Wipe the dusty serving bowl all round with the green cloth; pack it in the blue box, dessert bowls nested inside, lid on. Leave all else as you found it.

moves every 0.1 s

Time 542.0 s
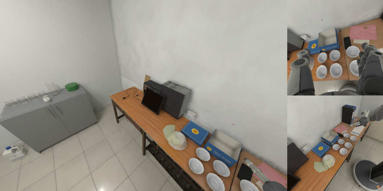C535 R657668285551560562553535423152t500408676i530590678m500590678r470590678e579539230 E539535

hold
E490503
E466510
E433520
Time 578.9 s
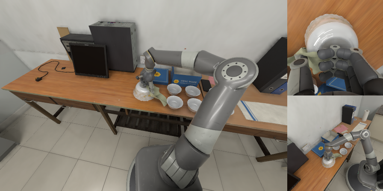C548 R503639395492598516458482589051t500402673i530476622m500476622r470475619e573554313 E495548

R493510497501544500500i500498495m500498496e479485495
R492510499502544500500i500497492m500497493e475486498
R492510501502543499500i500496490m500496492e473489501
R494508503502543499500i500497494e473492504
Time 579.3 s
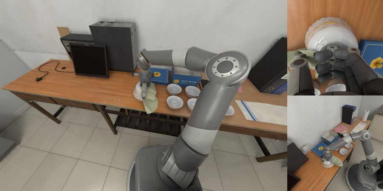C548 R501640394503599517512483598049t500401673i530473614m500473614r470474616e563548312 E495548

R495507505502544500500i500499500m500500502r500500506e475496506
R496507506503545500500i500501505m500502505e477499508
R497507508503544500500i500503506r500501507e479502511
R499507509502544500500i500504507m500504507r500501508e480504513
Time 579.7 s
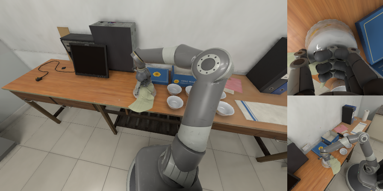C548 R500640396514598511574483565048t500401673i530473616m500473616r470474618e553547315 E495548

R502508509502544499500i500506509m500505509r500502508e482506513
R504508510502544498500i500506510m500506510r500502508e485508514
R507509509502544498500i500506511m500506510r500502506e488508514
R510510508501544498500e491508512
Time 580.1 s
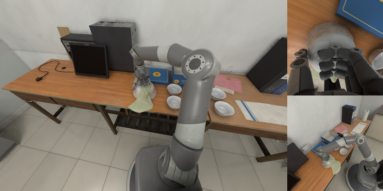C548 R500639398518598501598482507052t500402673i530477623m500477623r470475622e547550320 E495548

R513511507500544498500e493509512
R514511505500544498500i500495493m500495493r500499494e496509510
R516511502499544498500i500495492m500495492r500498491e500507507
R517511499499543498500i500495491m500495491r500497489e502505505
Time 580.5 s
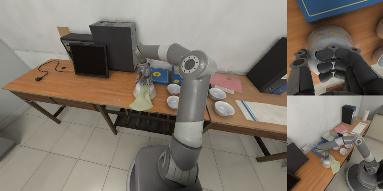C548 R504640398514599490583483446050t500400672i530473617m500473615r470475616e546552323 E495548

R514508498499537498500i500496493m500496494r500497492e503503503
R511507497499528498500i500499498m500498501r500497499
R507506497498516498500i500502503m500502509r500499506
R504505497498506498500
